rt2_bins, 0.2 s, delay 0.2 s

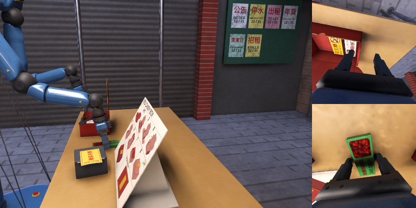R 593 -262 19, 17 2 -98, -9 100 0, 74. L 464 147 126, 34 0 -94, 0 100 0, 61. Base. Camera 637 -1332 502, 19 95 -26, 98 -19 1

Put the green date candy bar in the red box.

0 128 128 128 128 128 128 63 128 128 128 128 128 128 90 128 128 128
